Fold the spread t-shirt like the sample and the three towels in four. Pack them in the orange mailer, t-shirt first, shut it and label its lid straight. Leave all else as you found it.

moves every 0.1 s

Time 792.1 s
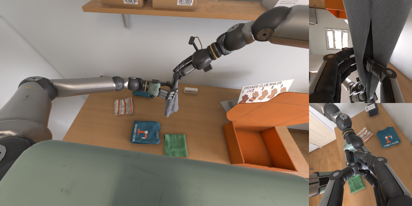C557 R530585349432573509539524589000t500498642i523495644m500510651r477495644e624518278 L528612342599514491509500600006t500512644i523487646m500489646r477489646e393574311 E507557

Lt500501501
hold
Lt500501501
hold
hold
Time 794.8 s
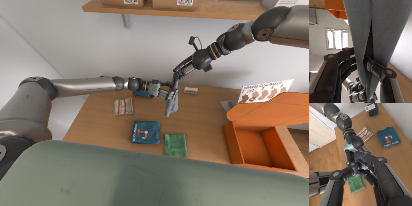C557 R530585349432573509539524589000t500498642i523495644m500510651r477495644e624518278 L528612342599514491509500600007t500514645i523487646m500489647r477488647e393574311 E507557

L498507497
L497509497500501500500e503501502
L497511498
L497511498
L497512497500501500500
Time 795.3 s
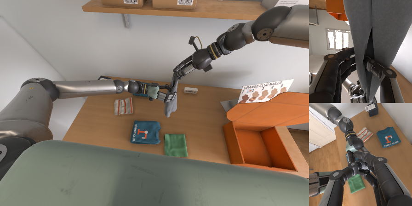C557 R530585349432573509539524589000t500498642i523495644m500510651r477495644e624518278 L527618341598514490510500599007t500514645i523487646m500489647r477488647e393576311 E507557

L497512497
L497512497500501500500
L496512497
L496512497500501500500
L496512497
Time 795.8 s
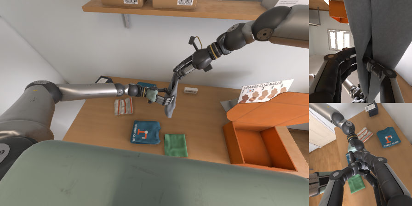C557 R530585349432573510539524589000t500498642i523495644m500510651r477495644e624518278 L525625340598514488512500599007t500514645i523487646m500489647r477488647e394578310 E507557

L497512497
L497512497
L497512497
L496512497
L496512497
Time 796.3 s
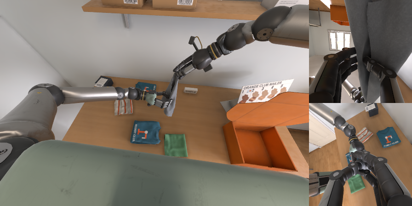C557 R530585349432573509539524589000t500498642i523495644m500510651r477495644e624518278 L523632339598514488512500599007t500514645i523488646m500489647r477488647e395581309 E507557

L496512497
L496512497
L496512497
L496511497
L496510497
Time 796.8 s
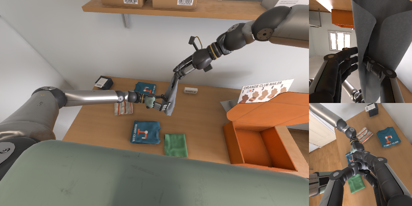C557 R530585349432573509539524589000t500498642i523495644m500510651r477495644e624518278 L521639338598514488512500599007t500514645i523488646m500489647r477488647e395584308 E507557

L497507498
L498505498
hold
hold
hold
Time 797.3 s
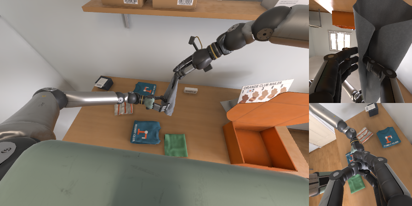C557 R530585349432573509539524589000t500498642i523495644m500510651r477495644e624518278 L521641338598514488512500599007t500514645i523488646m500489647r477488647e395585308 E507557

hold
hold
hold
hold
hold
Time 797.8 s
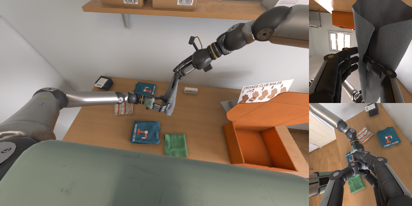C557 R530585349432573509539524589000t500498642i523495644m500510651r477495644e624518278 L521641338598514488512500599007t500514645i523488646m500489647r477488647e395585308 E507557

hold
hold
hold
hold
L500502499
L500505499500500499500
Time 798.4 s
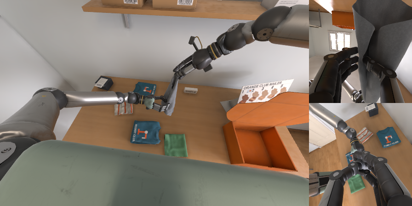C557 R530585349432573509539524589000t500498642i523495644m500510651r477495644e624518278 L521641338598514488512500599007t500514645i523488646m500489647r477488647e396586308 E507557

L499508498m500499500r500499500
L499509498500501499500t500501500i500499501m500498500
L499511498500500499500t500503500i500497501m500495500r500496500
L499512498500500499500i500497500
L499512498500500499500i500498500
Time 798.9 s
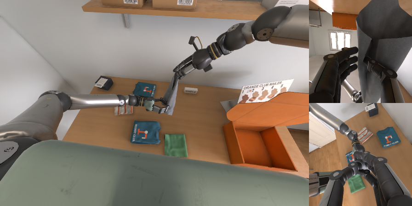C557 R530585349432573509539524589000t500498642i523495644m500510651r477495644e624518278 L520647338598512487513500599012t500516645i523486647m500486647r477486647e398589307 E507557

L499511498500500499500m500499500r500499500
L499508499500500499500t500501500i500499500m500499500r500499500
L500505499t500501500
hold
L500500499
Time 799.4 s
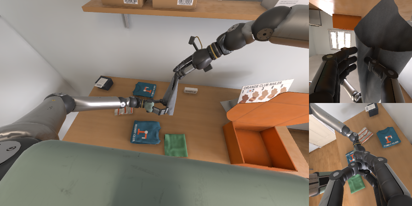C557 R530585349432573509539524589000t500498642i523495644m500510651r477495644e624518278 L520651338599511487513500599015t500517645i523484647m500484647r477484647e400592306 E507557

hold
hold
hold
hold
hold
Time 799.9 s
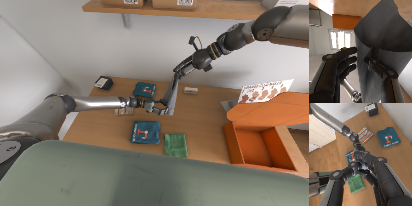C557 R530585349432573509539524589000t500498642i523495644m500510651r477495644e624518278 L520651338599511487513500599016t500517645i523484647m500484647r477484647e400592306 E507557

hold
R500497499 L499499498500500497500t500501500
R500494499 L499498498500500495500i500499500m500499500r500499500
R499490499 L500498498499500494500
R499488498 L500498498499500492500t500501500
